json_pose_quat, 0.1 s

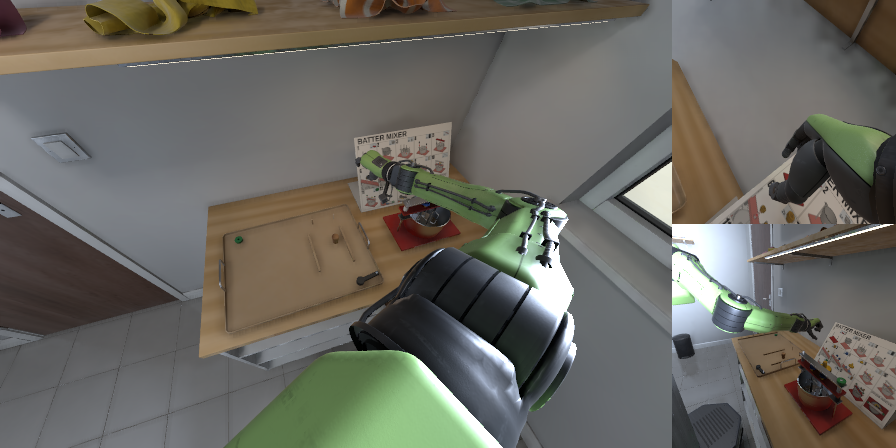R 528 -546 210, 54 -28 -79, 84 12 53, 26, tips 15 19 124, 15 75 125, 6 44 74, -10 40 66. Base. Head -41 53. Camera 106 -49 737, 46 -40 -80, -65 -76 0
{"arm": {"position": [0.528, -0.546, 0.210], "rotation": [0.308, 0.658, 0.681, 0.089], "gripper": 0.026, "thumb": [0.015, 0.019, 0.124], "index": [0.015, 0.075, 0.125], "middle": [0.006, 0.044, 0.074], "ring": [-0.010, 0.040, 0.066]}, "base": [0.000, 0.000, 0.000], "head": [-0.713, 0.919]}

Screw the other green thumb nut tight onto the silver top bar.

{"arm": {"position": [0.539, -0.523, 0.207], "rotation": [0.310, 0.699, 0.640, 0.074], "ring": [-0.010, 0.041, 0.065]}, "head": [-0.711, 0.919]}
